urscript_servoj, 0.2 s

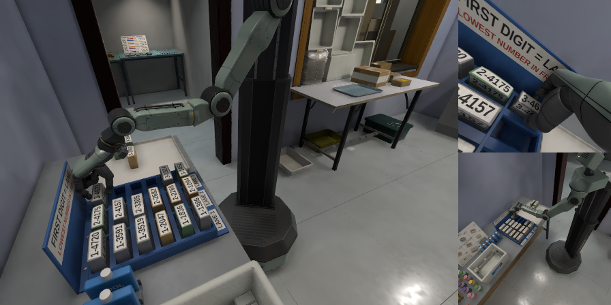R joints 48 32 66 -6 -58 11, 559 -539 78, 3 -3 -100, 54 -84 4, 21, tips 20 28 148, 20 83 150, 8 54 76, -13 52 67. Torso joints 730. Base. Camera 1047 -25 587, -84 -12 -54, -13 99 -1
servoj([0.8446, 0.5506, 1.1435, -0.1114, -1.0201, 0.1864])
rq_move(207)
set_thumb([0.020, 0.028, 0.148])
set_index([0.020, 0.083, 0.150])
set_middle([0.008, 0.054, 0.076])
set_ring([-0.013, 0.052, 0.067])
set_torso([0.730])
set_base([0.000, 0.000, 0.0000])

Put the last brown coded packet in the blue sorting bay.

rq_move(205)
set_thumb([0.019, 0.028, 0.148])
set_index([0.020, 0.084, 0.150])
set_middle([0.008, 0.053, 0.083])
set_ring([-0.013, 0.050, 0.073])
set_base([0.000, 0.000, 0.0003])
